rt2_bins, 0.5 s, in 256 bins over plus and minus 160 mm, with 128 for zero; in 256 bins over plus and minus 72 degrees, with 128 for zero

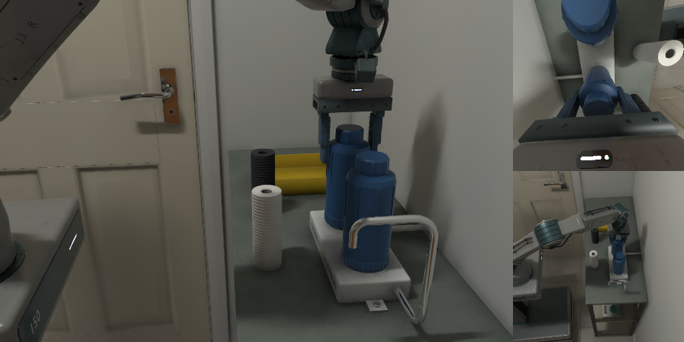R 625 92 1017, 0 -1 -100, -100 6 0, 65. Base. Camera 393 -563 1260, 12 92 -37, 99 -13 -2

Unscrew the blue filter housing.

0 127 128 128 128 129 232 127 128 128 128
